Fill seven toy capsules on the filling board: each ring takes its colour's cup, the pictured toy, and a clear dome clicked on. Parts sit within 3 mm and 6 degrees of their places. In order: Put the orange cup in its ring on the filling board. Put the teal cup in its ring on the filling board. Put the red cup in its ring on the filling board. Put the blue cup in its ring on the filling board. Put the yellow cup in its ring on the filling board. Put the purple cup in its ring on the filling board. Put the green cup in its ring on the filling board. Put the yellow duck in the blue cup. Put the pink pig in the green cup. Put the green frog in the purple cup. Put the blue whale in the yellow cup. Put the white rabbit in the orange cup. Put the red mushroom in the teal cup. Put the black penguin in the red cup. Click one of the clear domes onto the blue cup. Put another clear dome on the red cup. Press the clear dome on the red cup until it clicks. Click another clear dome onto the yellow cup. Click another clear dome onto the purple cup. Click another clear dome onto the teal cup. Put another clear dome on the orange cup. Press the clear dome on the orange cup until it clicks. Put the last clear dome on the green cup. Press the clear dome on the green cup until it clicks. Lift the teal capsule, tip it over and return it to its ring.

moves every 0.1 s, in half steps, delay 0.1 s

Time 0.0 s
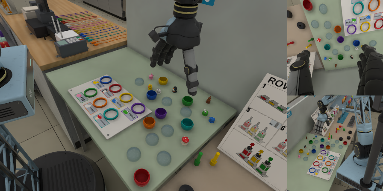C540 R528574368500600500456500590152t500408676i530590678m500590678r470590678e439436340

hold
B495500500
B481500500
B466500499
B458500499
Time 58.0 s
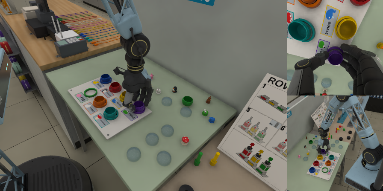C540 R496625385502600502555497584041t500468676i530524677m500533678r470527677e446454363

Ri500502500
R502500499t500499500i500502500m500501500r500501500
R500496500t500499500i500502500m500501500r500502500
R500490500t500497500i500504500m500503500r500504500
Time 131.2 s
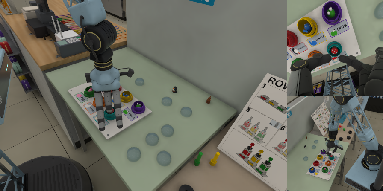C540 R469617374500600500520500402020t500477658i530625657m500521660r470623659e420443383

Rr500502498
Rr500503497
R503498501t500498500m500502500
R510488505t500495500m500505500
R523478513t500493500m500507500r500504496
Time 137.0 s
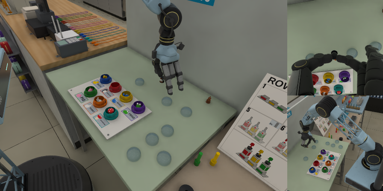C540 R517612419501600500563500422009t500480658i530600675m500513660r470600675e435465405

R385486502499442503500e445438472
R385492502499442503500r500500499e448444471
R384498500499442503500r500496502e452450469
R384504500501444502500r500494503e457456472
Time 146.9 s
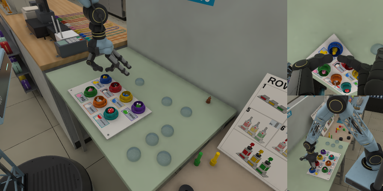C540 R453617436500600500600500494011t500482657i530624657m500516660r470622659e406447404

hold
R500494500
R500490500
R500486500
R500486500
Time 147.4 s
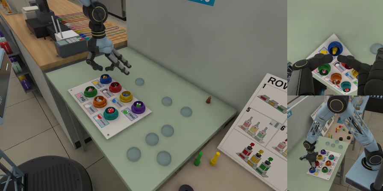C540 R453615437500600500600500494011t500482657i530624657m500516660r470622659e405446403

R500490500
hold
R500498500
hold
hold
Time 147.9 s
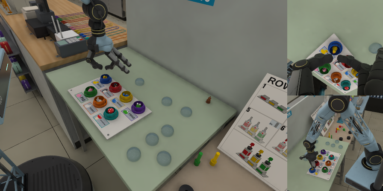C540 R453614437500600500600500494011t500482657i530624657m500516660r470622659e404445402

hold
Rt500500501
Rt500492509i500496504m500508507r500499501
Rt500471520i500485512m500532519r500491507
Rt500443521i500477516m500551520r500480514
Rt500440511i500471516m500558510r500473516
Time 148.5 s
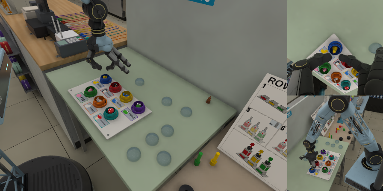C540 R453614437500600500600500494065t500457677i530612667m500545679r470613666e404445402

Rt500453500i500479511m500540501r500477512
Rt500473495
Rt500487496i500496502m500512497
hold
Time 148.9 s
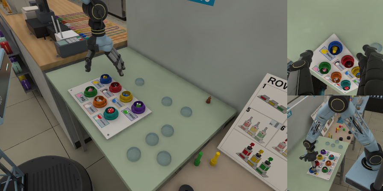C540 R453614437500600500600500494150t500411677i530592678m500584680r470592678e404445402

R502498499t500499499i500497500m500501499r500498500
R508492498t500503499i500494500m500495500r500494500
R516484499t500507500i500492500m500491500r500492500
R531482498t500509500i500491500m500490500r500490500
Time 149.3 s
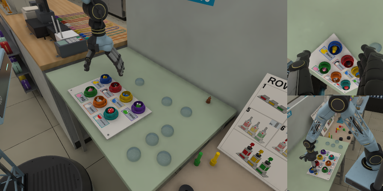C540 R454612436500600500600500493147t500413676i530584679m500583679r470585678e404445401

R546484498t500510499i500490499m500490499r500490499
R556490499499500498500t500509499i500490499m500490499r500490499
R563494499t500507500i500490500m500490500r500490500
R563496499t500507500i500490500m500489500r500490500
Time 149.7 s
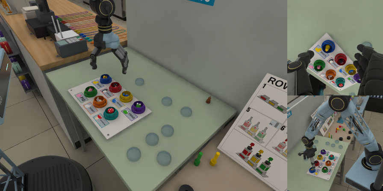C540 R464610436501600500600499494125t500423676i530573678m500571678r470573678e409446401

R565498498t500507500i500489500m500489500r500489500
R564504496499500498500t500508500i500489500m500489500r500489500
R565508498t500508499i500489500m500489500r500489500
R565510498t500509499i500488500m500488500r500489500
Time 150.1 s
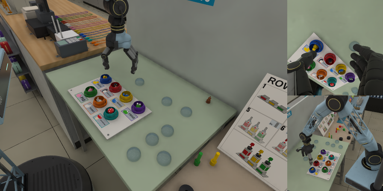C540 R480610436501600500600499494102t500432676i530559678m500556678r470559678e416450402

R564514496501498497500t500509500i500488500m500495500r500488500
R560520497t500510500i500495500m500495500r500495500
R556524499t500510500i500495500m500496500r500495500
R544528498499500498500t500511500
